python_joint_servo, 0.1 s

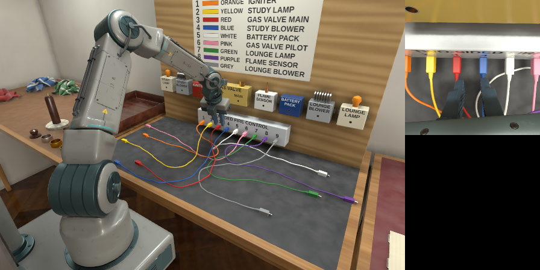R joints -32 40 -39 94 43 36 -32, 684 56 99, 37 3 -93, 10 -99 1, 22. Torso joints 453. Base. Camera -131 -440 528, 72 52 -46, 57 -82 -3
arm.servo_j([-0.559, 0.704, -0.677, 1.644, 0.743, 0.630, -0.561])
arm.gripper.move(0.022)
torso.move(0.453)
base.move(0.000, 0.000, 0.000)

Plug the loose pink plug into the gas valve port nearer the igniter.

arm.servo_j([-0.605, 0.619, -0.642, 1.724, 0.732, 0.621, -0.693])
